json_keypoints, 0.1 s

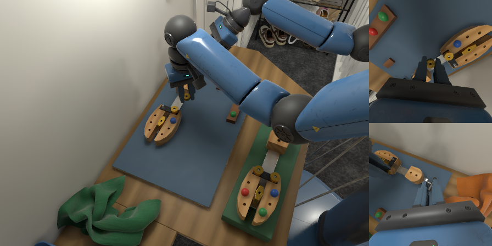R 569 -133 108, 58 39 -71, 56 -83 0, 13. L 555 30 85, 0 0 -100, 77 64 -1, 21. Base. Camera 320 488 672, 28 -51 -82, -91 -40 -6
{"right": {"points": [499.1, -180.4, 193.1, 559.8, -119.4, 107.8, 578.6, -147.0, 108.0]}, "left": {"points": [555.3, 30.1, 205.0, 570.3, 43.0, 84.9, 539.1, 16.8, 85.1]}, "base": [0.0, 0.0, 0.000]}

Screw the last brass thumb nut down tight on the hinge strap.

{"right": {"points": [499.0, -180.5, 193.1, 559.7, -119.5, 107.9, 578.5, -147.0, 108.0]}, "left": {"points": [579.5, 47.2, 212.6, 587.7, 60.6, 92.7, 572.1, 34.1, 92.6]}, "base": [0.1, 0.0, 0.000]}
